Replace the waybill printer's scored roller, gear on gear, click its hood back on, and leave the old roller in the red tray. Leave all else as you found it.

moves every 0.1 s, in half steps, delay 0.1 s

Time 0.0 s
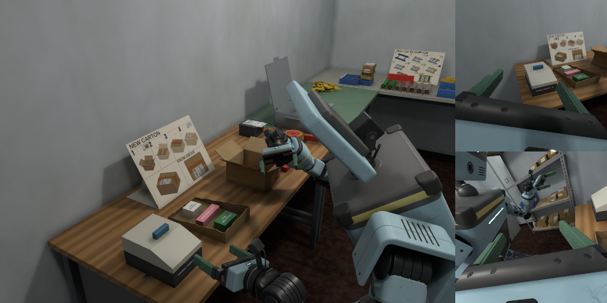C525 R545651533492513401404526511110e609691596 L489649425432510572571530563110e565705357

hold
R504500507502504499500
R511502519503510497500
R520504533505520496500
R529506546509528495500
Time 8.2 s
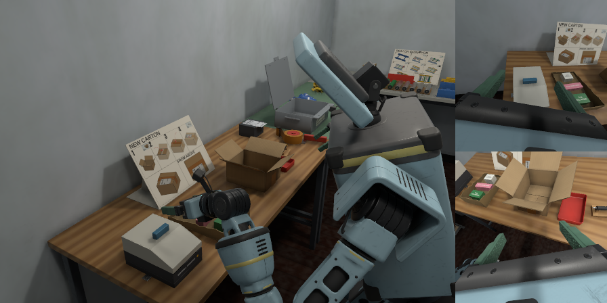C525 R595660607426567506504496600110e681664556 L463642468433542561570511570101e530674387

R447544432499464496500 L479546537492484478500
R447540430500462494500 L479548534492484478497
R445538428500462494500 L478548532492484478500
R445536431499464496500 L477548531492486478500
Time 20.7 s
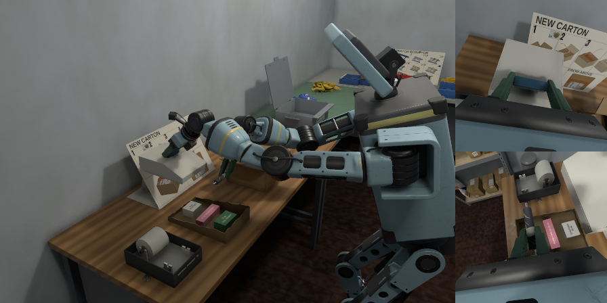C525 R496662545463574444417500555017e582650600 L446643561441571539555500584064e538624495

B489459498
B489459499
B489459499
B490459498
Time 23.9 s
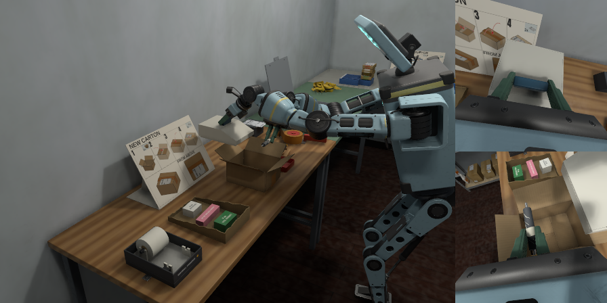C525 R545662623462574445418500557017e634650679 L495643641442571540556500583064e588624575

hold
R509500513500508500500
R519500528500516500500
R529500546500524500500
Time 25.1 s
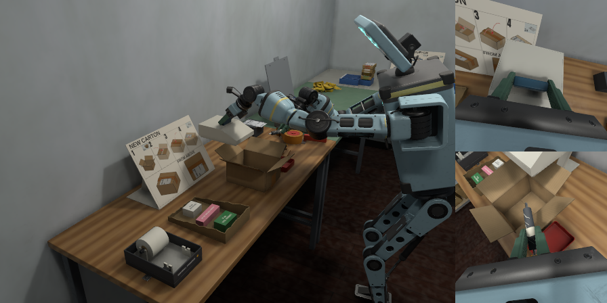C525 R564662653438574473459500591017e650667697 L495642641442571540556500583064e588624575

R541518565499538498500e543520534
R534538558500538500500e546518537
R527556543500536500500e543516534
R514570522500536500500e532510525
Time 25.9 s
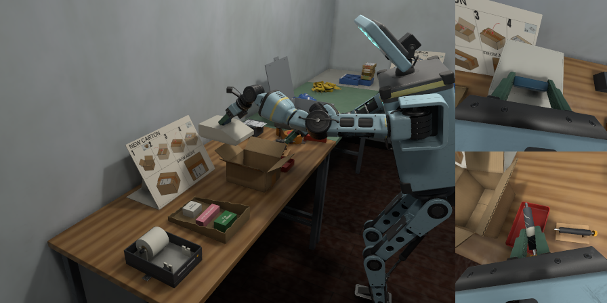C525 R572684667434574508512500599017e664672708 L496642641442571540556500583064e588624575

R498550501500512500500e487466527
R500530500e493484514
Re497494505
R502500499499500498500
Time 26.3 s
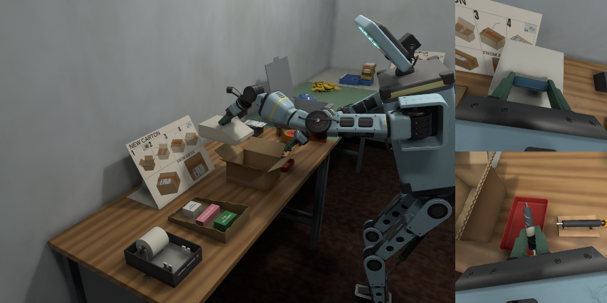C525 R572693667434574514521500598017e661666713 L496643641442571540556500583064e588624575

hold
hold
R490518495e493494498
R480536489e483488493
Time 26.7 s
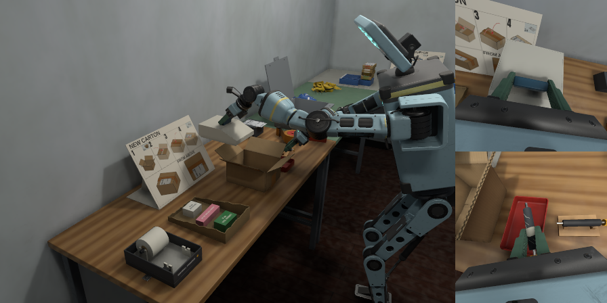C525 R572693667435574514521500598017e661665713 L496642641442571540556500583064e588624575

R473548484e478486490
R471552485e474486488
R480546489e479488491
R488536492e486490493
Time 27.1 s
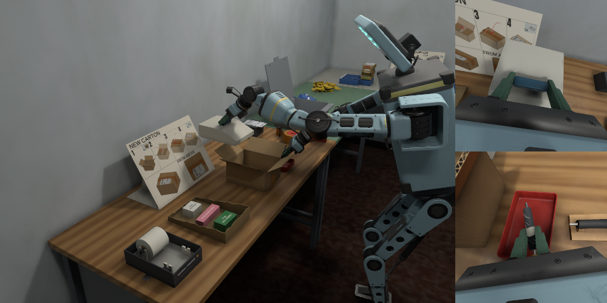C525 R566703664435574514521500598017e656663711 L495643641442571540556500583064e588624575

R495528497e492492497
R499524498e494494500
R502514499e496496501
R500504500500500500516
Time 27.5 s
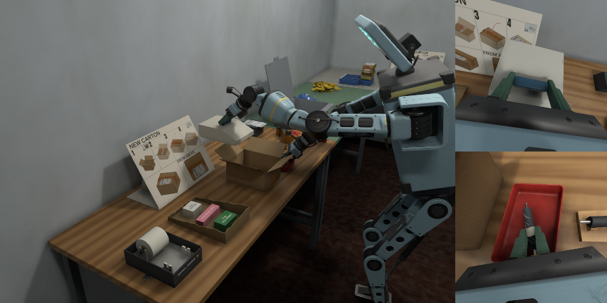C525 R565709663434574514521500598017e654661710 L496643641442571540556500583064e588624575

hold
hold
hold
hold
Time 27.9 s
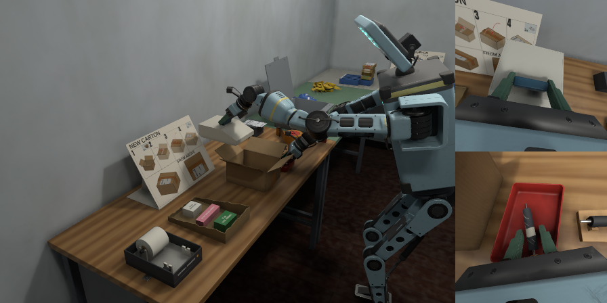C525 R565710663434574514521500598033e654661711 L496642641442571540556500583064e588624575

hold
hold
R504476502
R509452508500500500504
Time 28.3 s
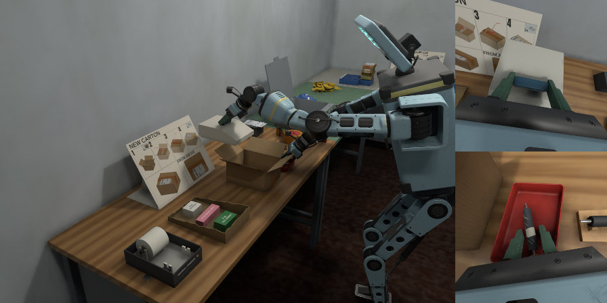C525 R565709663435574514521500598033e654661711 L495643641442571540556500583064e588624575

R520434523500498500500
R529436536500494500505
R523452538500482500500
R513472534500468500500
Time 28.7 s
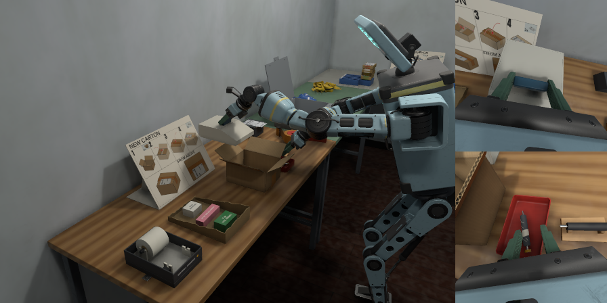C525 R569696669434574511517500599038e656656718 L496642641442571540556500583064e588624575

R508482533500462500500
R508486533500462500503
R508488533500462500500e534458548
R508488533500462500500
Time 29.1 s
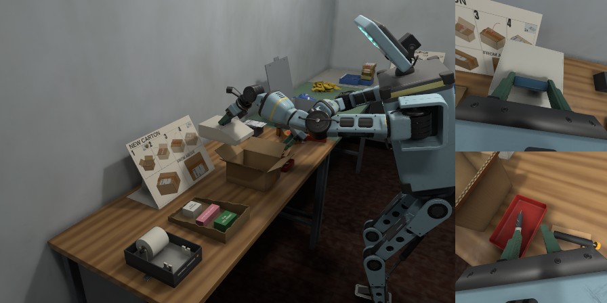C525 R571692676433574493490500599041e664649729 L495643641442571540556500583064e588624575

R509490535500462500500
R510494533500462500504
R510494536500462500500
R509494537500460500500
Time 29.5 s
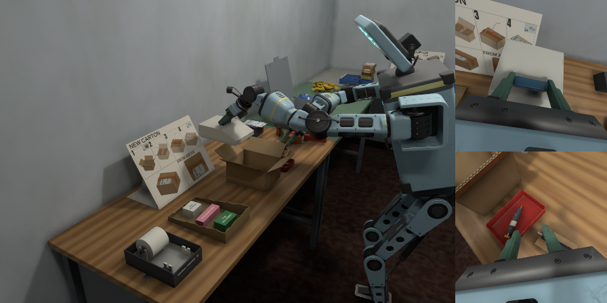C525 R573690683438574475462500593045e671641738 L496643641442571540556500583064e588624575

R509496537500460500500
R510496536502462499503
R510498536502462499500
R510498536500462500500
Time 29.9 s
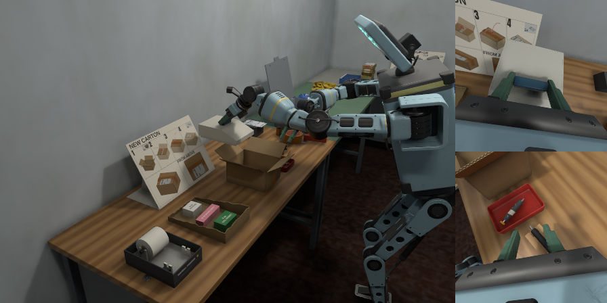C525 R575689691448575459438500578048e674635741 L496643641442571540556500583064e588624575

R513502536500460500500
R510502536500460500503
R509502535500462500500
R509502532500466500500
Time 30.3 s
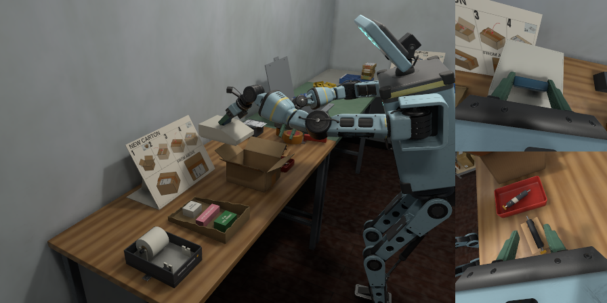C525 R577689699462574445418500557051e674636741 L496642641442571540556500583064e588624575

R510502526500472500500
R509500519500480500500
R504500510500490500500
hold
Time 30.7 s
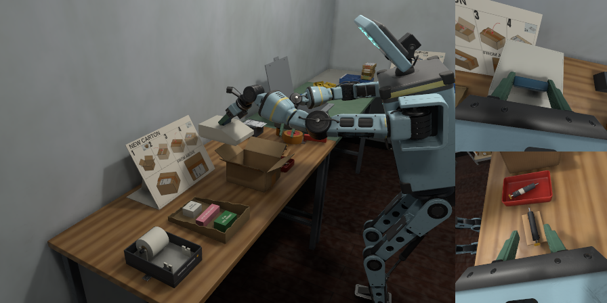C525 R579690704472574439409500542051e671638739 L495643641442571540556500583064e588624575

R500500500
hold
R500504500501500502494
R496518490
R493534480500498500492
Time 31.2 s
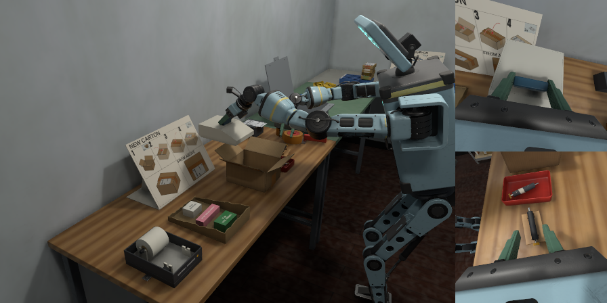C525 R579690704472574439409500541045e670638739 L496642641442571540556500583064e588624575

R489542475
R489544478500498500500
R493542482
R495536491500500500496
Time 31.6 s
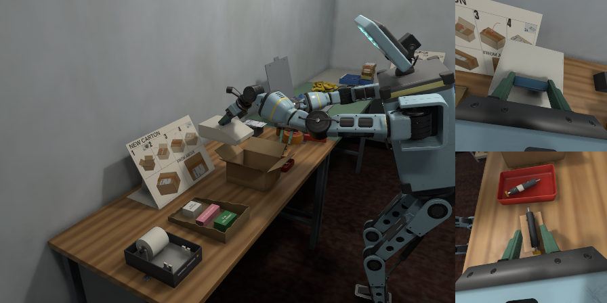C525 R577699699473574438408500539038e667642735 L495643641442571540556500583064e588624575

R499534496
R500528500
R500516500
hold
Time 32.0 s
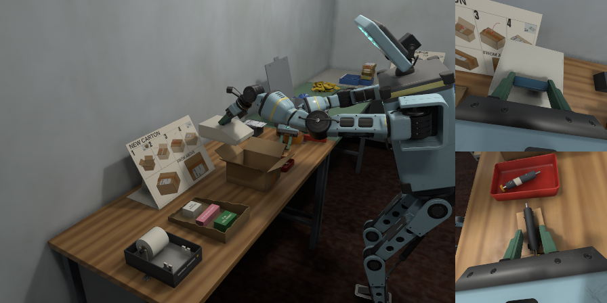C525 R576706699473574438408500540034e665645732 L496642641442571540556500583064e588624575

R500500500
R501500502500500500466
hold
hold
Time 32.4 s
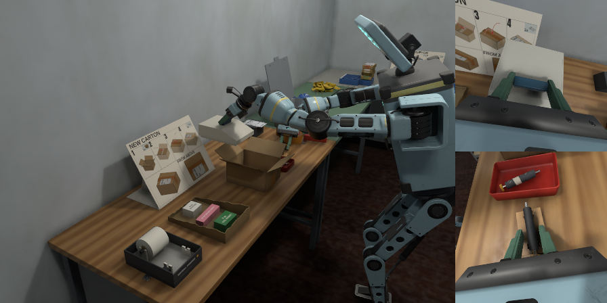C525 R576706699473574438408500540024e665646732 L496642641442571540556500583064e588624575

hold
hold
hold
R500478497
R499454496
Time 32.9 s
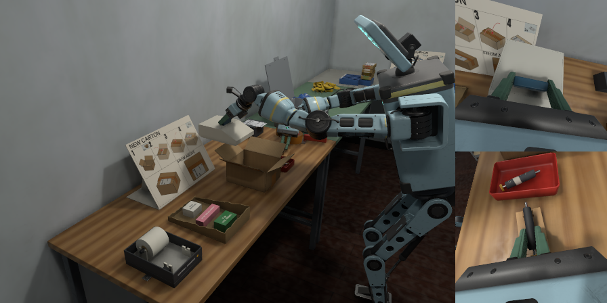C525 R576706699473574438408500540017e665646732 L495643641442571540556500583064e588624575

R495436488
R492428478500502500500
R488416468500506500500e496458514
R486408462500506500500
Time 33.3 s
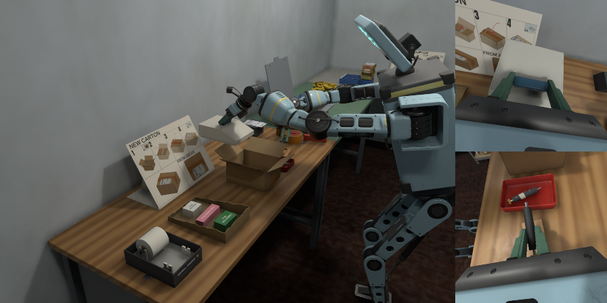C525 R575692695472574439409500541017e666640735 L495642641442571540556500583064e588624575

R482406452500506500500
R479412442500506500500
R474424430500506500500
R469436421500506500500
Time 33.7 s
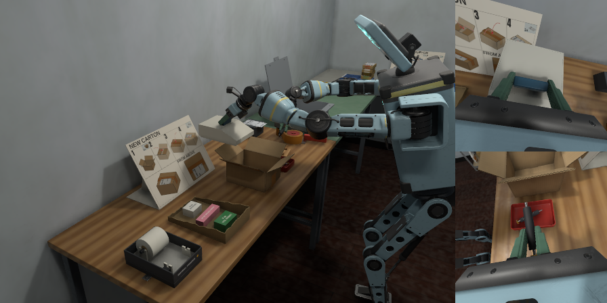C525 R571672684470574441411500545017e663631736 L496643641442571540556500583064e588624575

R465452411498508501500
R464468407498508501500
R463482402500506500500
R462490401500506500500e443484446
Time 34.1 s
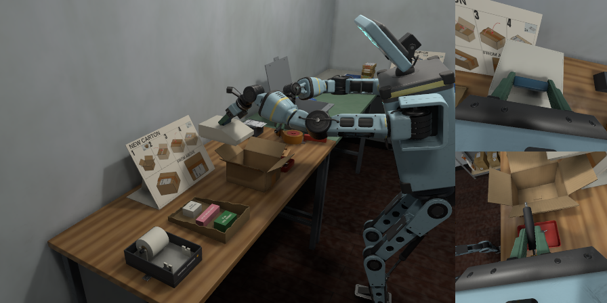C525 R563663665467574442413500550017e653627729 L496643641442571540556500583064e588624575

R462496401500508500500
R462498401501508502500
R463498402500506503500
R467498410498506501500
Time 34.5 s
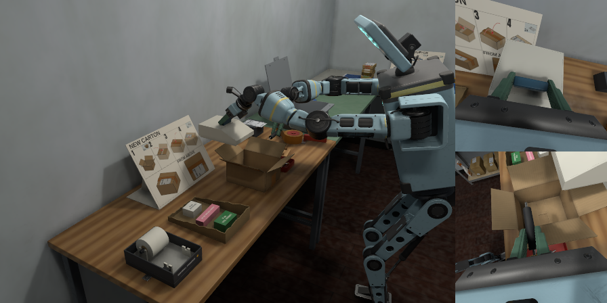C525 R554662643464574444416500554017e641624716 L495642641442571540556500583064e588624575

R473500426500506500500
R480498446
R489498472
hold
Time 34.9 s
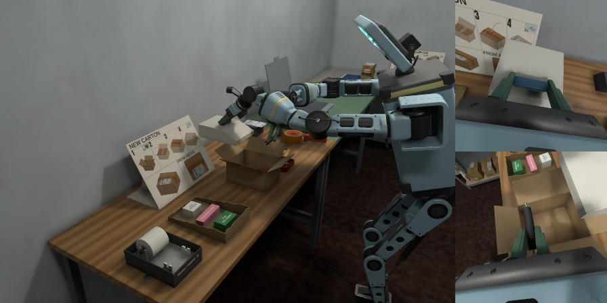C525 R549662629462574445418500557017e633623704 L495642641442571540556500583064e588624575

hold
hold
hold
B500501500
R500500500500502500500 B501503500
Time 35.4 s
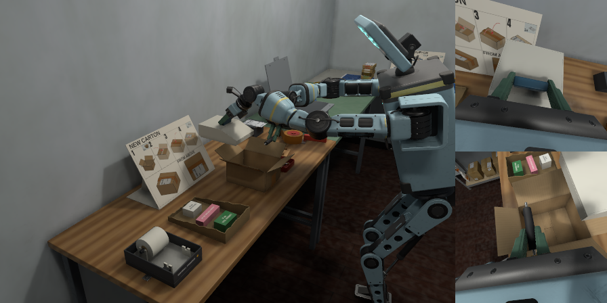C525 R548662629462574445418500557017e633623703 L496642641442571540556500583064e588624575

B502506500
B502508500
B502511501
B503513501
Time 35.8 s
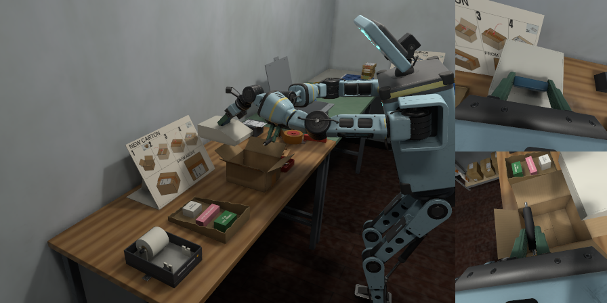C525 R547662627461574445418500558017e631623701 L494643640442571540556500583064e586624573

B504514500
B504516500
B505519501
B505521501
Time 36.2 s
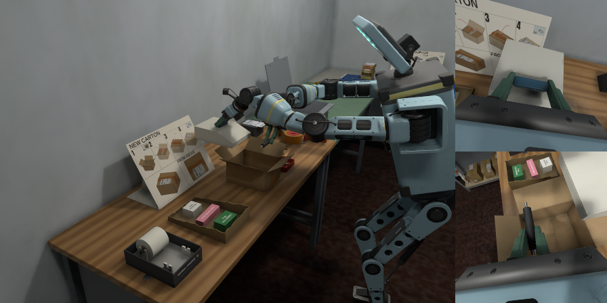C525 R544662621461574445418500557017e628623695 L491642634442571540556500583064e583624568

B506523501
B506525501
B507527501
B507528501
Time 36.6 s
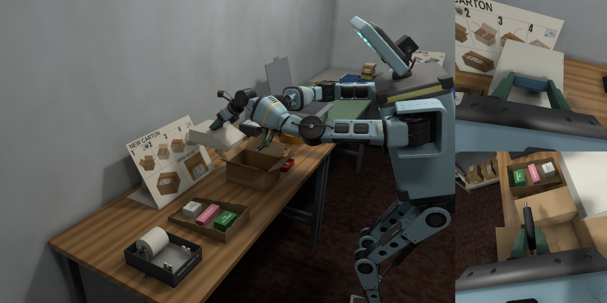C525 R538662612462574445418500557017e622623687 L485642625441571540556500583064e578624559

B508530501
B508531501
B508533501
B508534501
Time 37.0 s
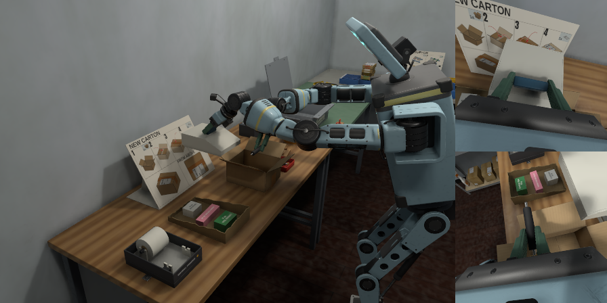C525 R531662601462574445418500557017e614623676 L478642613441571539556500583064e570624548

B509535501
B509537501
B510538501
B510538501
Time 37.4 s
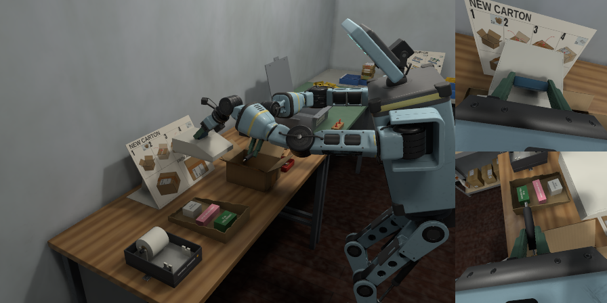C525 R522662587462574445418500557017e606623662 L469642600441571539555500583064e562624534

B510539502
B510540502
B510540501
B510540501
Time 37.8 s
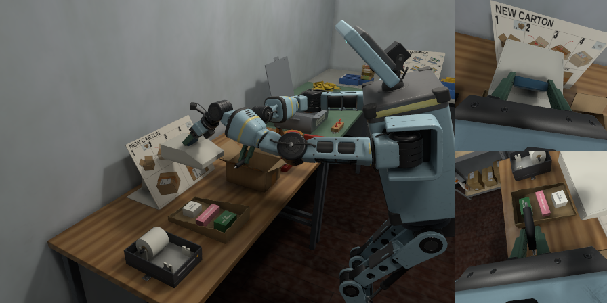C525 R513662572462574445417500556017e596623647 L459642584441571539555500583064e553624519

B510541502
B510541502
B510541501
B511541501
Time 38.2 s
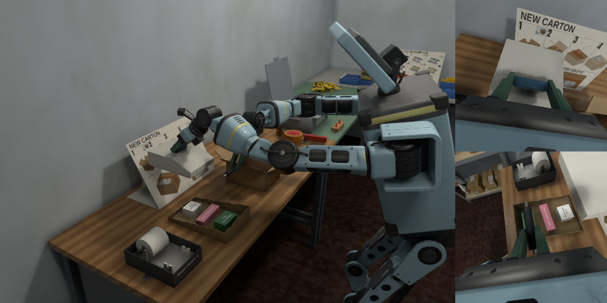C525 R503662556463574445417500556017e586623632 L450643568441571539555500584064e543624503

B511541501
B510540502
B509539502
B509539501
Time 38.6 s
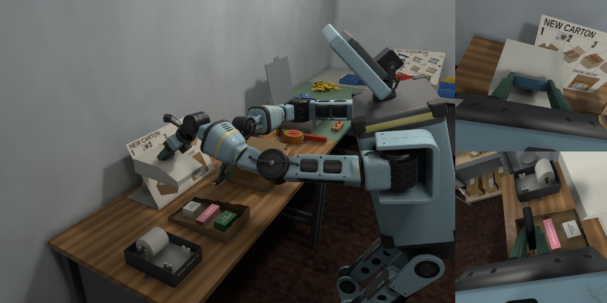C525 R493663540463574445417500556017e575623616 L440643552441571539554500584064e533624488

B510538501
B510537501
B509536501
B508534501
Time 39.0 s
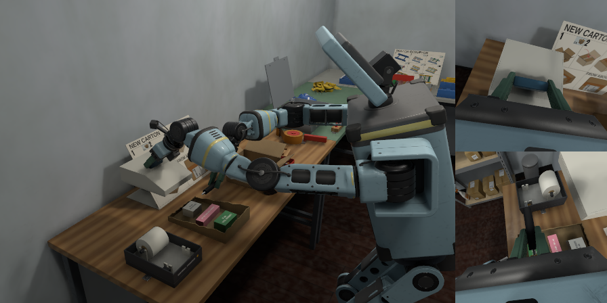C525 R484662525463574444417500555017e566623602 L431642536441571538554500584064e525624473

B508533501
B508532501
B508530501
B507528501
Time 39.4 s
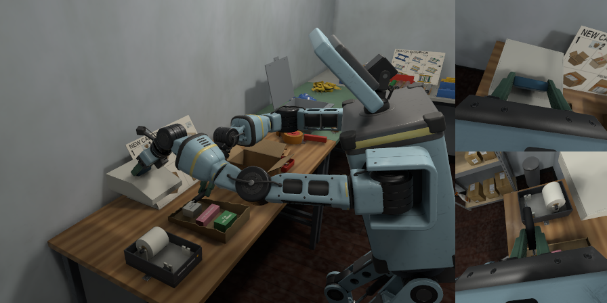C525 R476662512463574444417500555017e558623589 L423642523440571538554500584064e517624460

B507527501
B507526501
B506523501
B505521501
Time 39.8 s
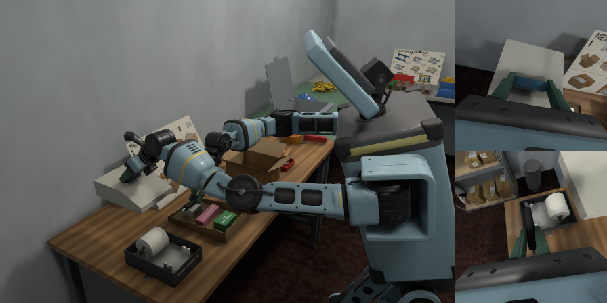C525 R470662501463574444416500555017e551623578 L416642512440571538554500584064e511624449

B505519501
B504518501
B504516500
B503513500
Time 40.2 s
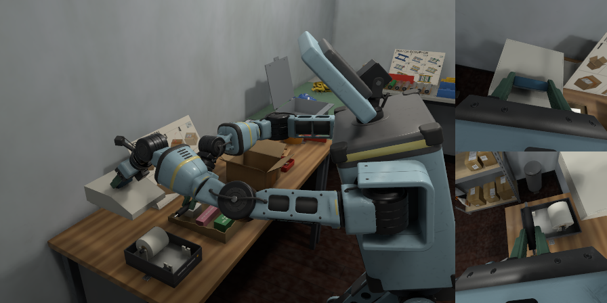C525 R465662493463574444416500555017e546623571 L412642504440571538553500585064e506624441

B503510500
B502508501
B502506500
B501504500
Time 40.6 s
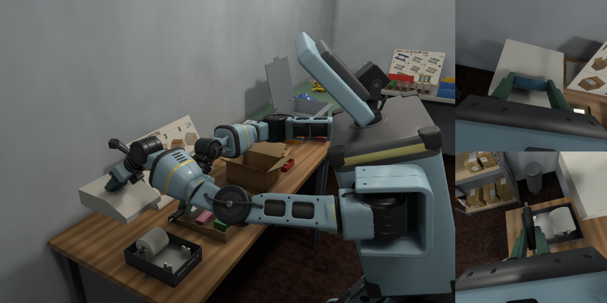C525 R462662489463574444416500554017e544623566 L409643500440571538553500585064e504624437

hold
hold
hold
R498518494
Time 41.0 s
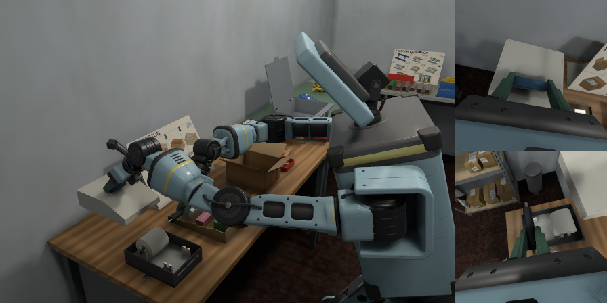C525 R462662488463574444416500554017e543623565 L409643499440571538553500585064e503624436

R493538485
R489560478
R485572476
R486584478
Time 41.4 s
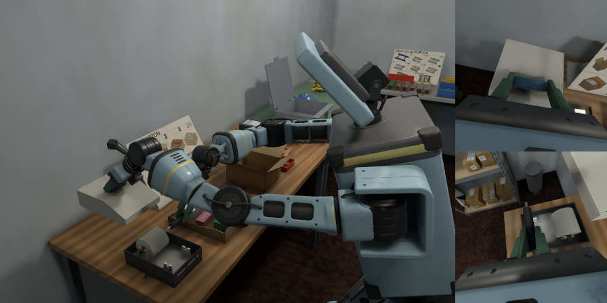C525 R460670486464574444416500554017e543627562 L409643499440571538553500585064e503624436

R489584481
R493578485
R496566493
R499552498
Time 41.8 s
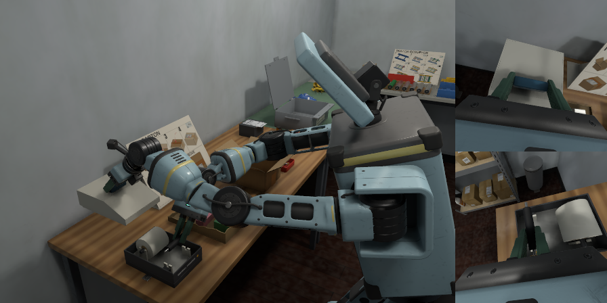C525 R458688482464575444416500554017e542636553 L409643499440571538553500585064e503624436

R500536500
R500520500
hold
hold
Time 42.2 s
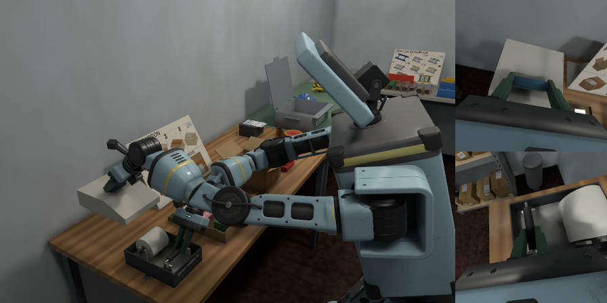C525 R458696481464574444416500554017e543641550 L409642499440571538553500585064e503624436

hold
R500500500
R500504500
R501508502
R501510502
R500512500
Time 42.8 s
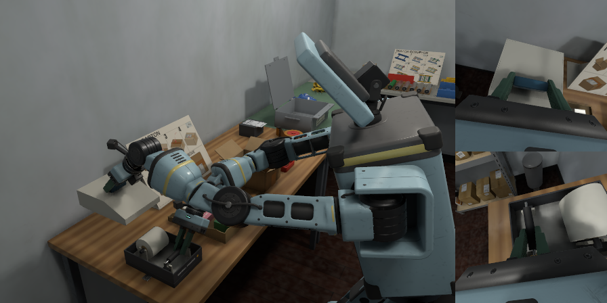C525 R458697481464575444416500554017e543641550 L409643499440571538553500585064e503624436

R500512497
R502510499
R500510500
R498512501
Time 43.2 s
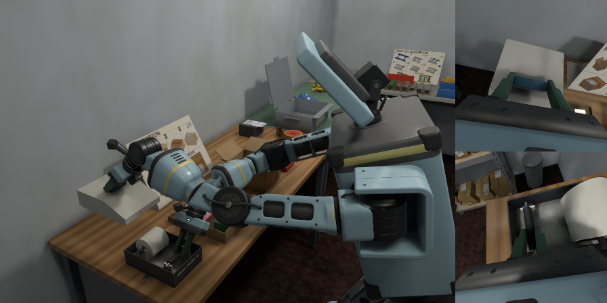C525 R458700481464574444416500554017e543643549 L409643499440571538553500585064e503624436

R500514500
R502508499
R501506502500500500500
hold
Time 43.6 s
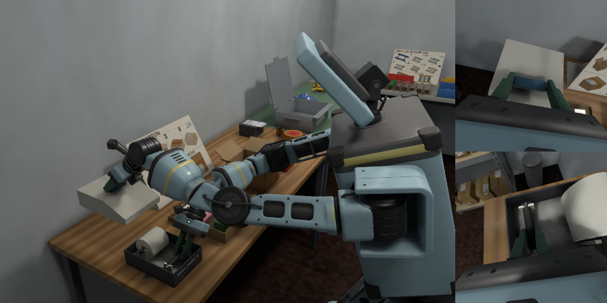C525 R458702481463574444416500554017e544644548 L409642499440571538553500585064e503624436

hold
R501502502500500500519
R501500502
R500498500
